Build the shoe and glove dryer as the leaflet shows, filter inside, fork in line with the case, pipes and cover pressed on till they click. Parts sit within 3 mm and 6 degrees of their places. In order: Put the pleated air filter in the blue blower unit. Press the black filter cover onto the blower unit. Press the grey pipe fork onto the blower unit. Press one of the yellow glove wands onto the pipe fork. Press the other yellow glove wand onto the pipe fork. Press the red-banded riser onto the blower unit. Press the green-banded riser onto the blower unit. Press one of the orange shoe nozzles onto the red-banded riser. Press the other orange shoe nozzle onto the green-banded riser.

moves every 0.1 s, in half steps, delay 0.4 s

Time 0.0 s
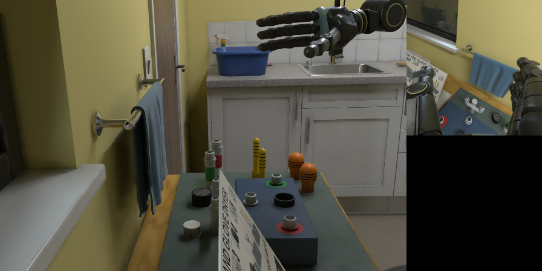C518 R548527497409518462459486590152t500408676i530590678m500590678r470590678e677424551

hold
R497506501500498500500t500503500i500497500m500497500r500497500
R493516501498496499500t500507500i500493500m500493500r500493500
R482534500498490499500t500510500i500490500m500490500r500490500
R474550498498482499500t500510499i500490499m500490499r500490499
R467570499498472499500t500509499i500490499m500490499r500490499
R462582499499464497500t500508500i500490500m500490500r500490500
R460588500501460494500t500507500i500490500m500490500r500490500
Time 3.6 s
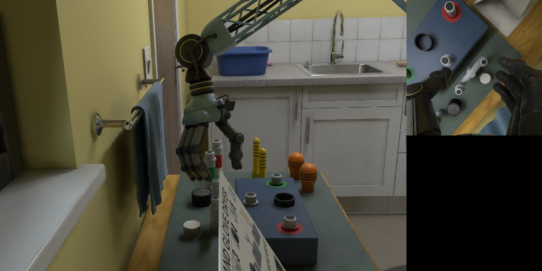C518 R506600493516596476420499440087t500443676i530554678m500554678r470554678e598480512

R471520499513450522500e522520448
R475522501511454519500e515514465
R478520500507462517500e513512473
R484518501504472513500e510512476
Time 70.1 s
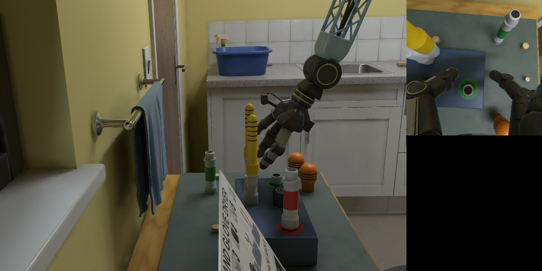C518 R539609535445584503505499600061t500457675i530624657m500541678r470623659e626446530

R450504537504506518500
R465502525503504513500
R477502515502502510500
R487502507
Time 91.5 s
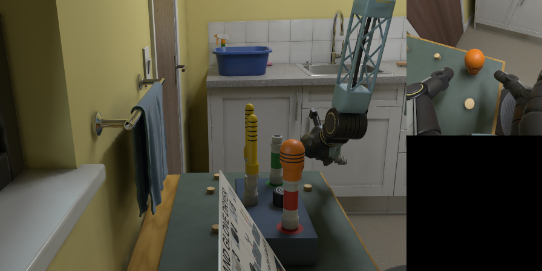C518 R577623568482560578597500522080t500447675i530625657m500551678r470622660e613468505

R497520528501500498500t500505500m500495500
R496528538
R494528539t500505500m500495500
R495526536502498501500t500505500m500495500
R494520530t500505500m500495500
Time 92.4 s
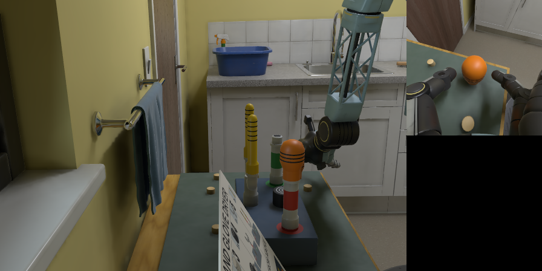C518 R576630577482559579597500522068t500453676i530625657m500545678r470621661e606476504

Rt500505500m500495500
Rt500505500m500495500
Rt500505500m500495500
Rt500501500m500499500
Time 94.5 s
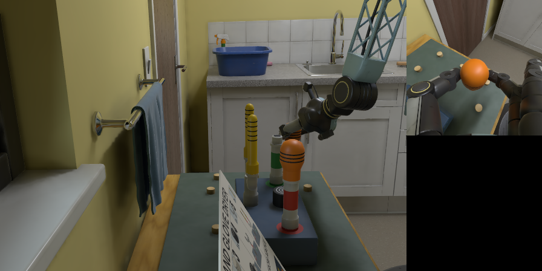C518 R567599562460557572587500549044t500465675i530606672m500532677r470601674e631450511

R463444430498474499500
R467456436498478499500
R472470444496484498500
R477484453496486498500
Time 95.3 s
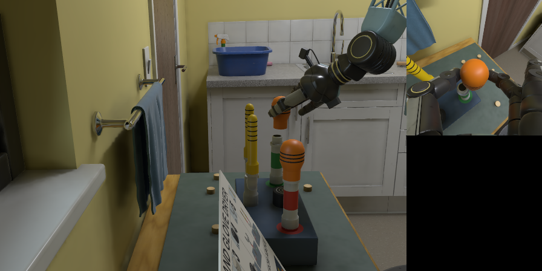C518 R553575534437558552563500577044t500465675i530607671m500532677r470595676e652436522

R502500501500500500500
hold
hold
R499508502502500501500
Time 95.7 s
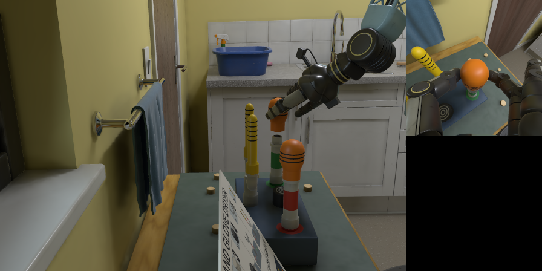C518 R550575529435559548560500580044t500465675i530607671m500532677r470595676e651436521

R496516503504500502500
R497520501
R499518502
R502516501
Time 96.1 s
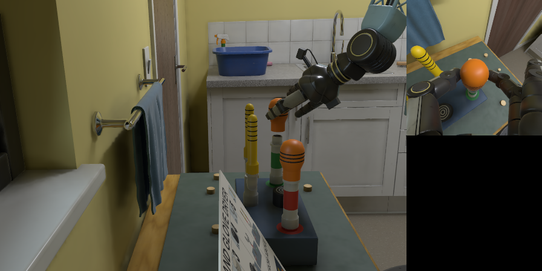C518 R551575529435559548560500580044t500465675i530607671m500532677r470595676e651436521

R500516500
hold
R500504500
hold
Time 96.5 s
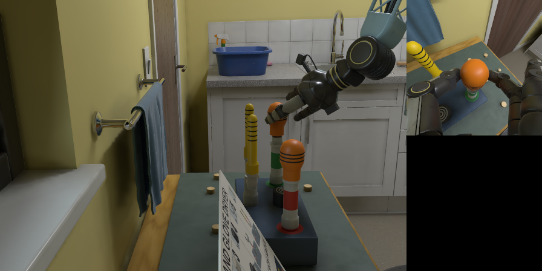C518 R550578529435558549560499580044t500465675i530607671m500532677r470595676e648438518

hold
hold
R500510500
R500518500
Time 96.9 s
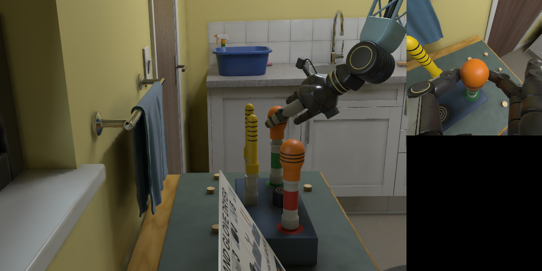C518 R550581529435558549560499580044t500465675i530607671m500533677r470595676e647439517

R500526500
R499528502
R500528500
R500530500
hold
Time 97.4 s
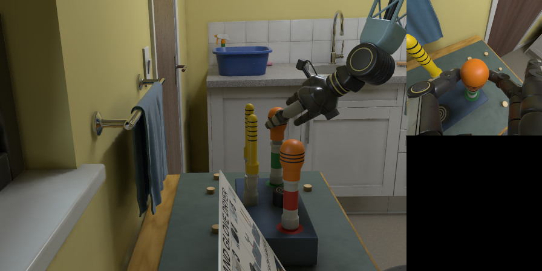C518 R550582529435558549560499580044t500465675i530607671m500533677r470595676e646440516

hold
R499514502t500522494m500465488
R499504502t500508498i500501500m500487497
R499504502t500499500m500499500
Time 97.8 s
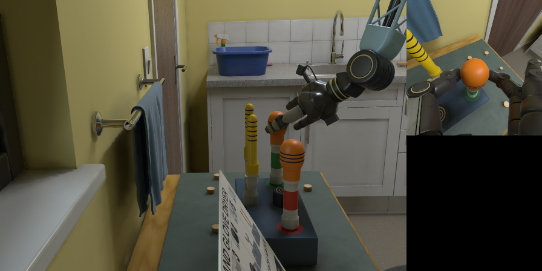C518 R550584529434557549560500580044t500465675i530607671m500533677r470595676e644442514

Rm500501500
Ri500500501
Rt500499500i500498501
R500500500t500497500i500499501m500502500
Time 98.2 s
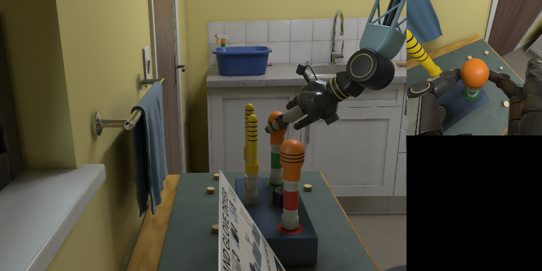C518 R550584529435558549560499580046t500464675i530606671m500533677r470595676e644441514

Rt500493500i500505496m500507500r500510495
Rt500496500i500508495m500504500r500515492
R506496496t500495501i500514490m500504501r500519489
R511490492t500494501i500510493m500505501r500517489
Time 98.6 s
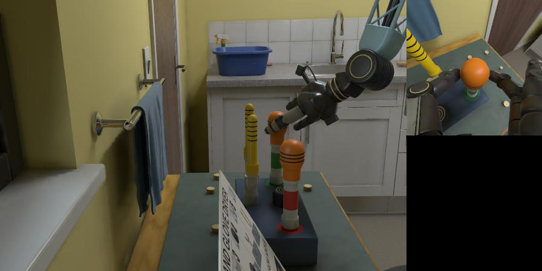C518 R550585529435558549560499580049t500463675i530607671m500535677r470595676e644442514

R520476483497500496500t500491501i500513489m500509501r500513491
R527464478493500492500t500489500i500509492m500511500r500510493
R532450476489502486500t500488500i500508493m500512500r500506495
R531446478487502482500t500487500i500509492m500512500r500503497
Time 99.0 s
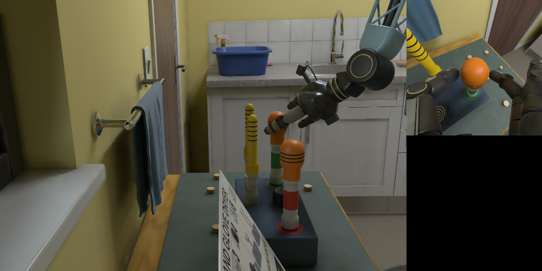C518 R551584529435558549560499580060t500457675i530613667m500541678r470611667e644441514

R528452480485502481500t500487500i500505496m500512500r500502498
R524464483488500483500t500490500i500504496m500509500
R517476488492500489500i500502498r500505496
R511486492496500494500
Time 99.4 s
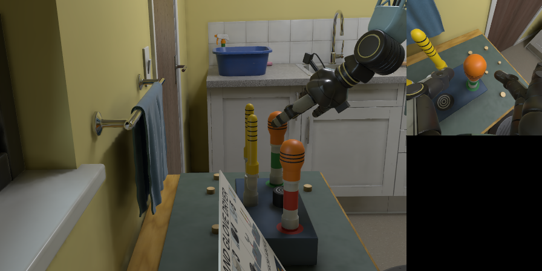C518 R556577524439564546560499580084t500446676i530620661m500553678r470623659e652436521

R506494496r500502498
hold
hold
hold
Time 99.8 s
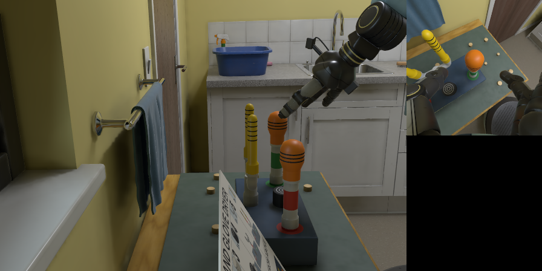C518 R561570521445573541560500580105t500435676i530624657m500563678r470624658e661430531

hold
hold
hold
hold
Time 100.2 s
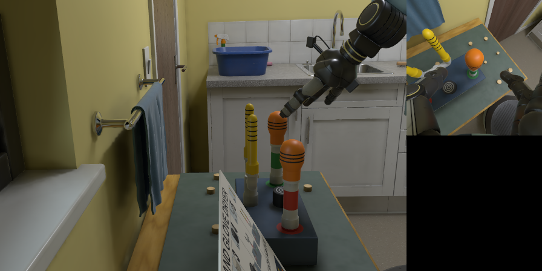C518 R561570521446573541560499580106t500434676i530625657m500563678r470625657e662430532

hold
hold
hold
hold
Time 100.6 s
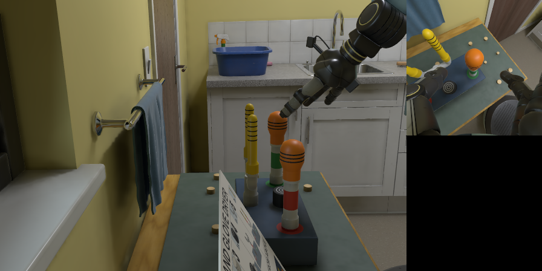C518 R561570521446573541560499580106t500434676i530625657m500563678r470625657e662430532

done
